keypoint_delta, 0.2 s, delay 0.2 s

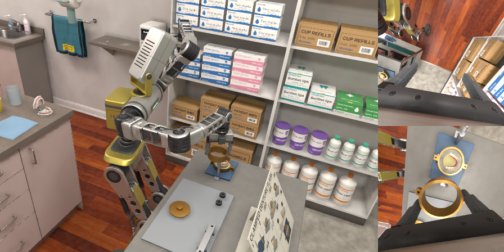R 203 890 1236, 0 100 0, 100 0 9, 95. L 3 650 1843, 0 100 0, 22 0 97, 110. Base. Camera 1052, 4 52 85, 100 -7 0

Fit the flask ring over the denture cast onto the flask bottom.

R542512573513500504490498494 L500500500500500501500500501 B500500500
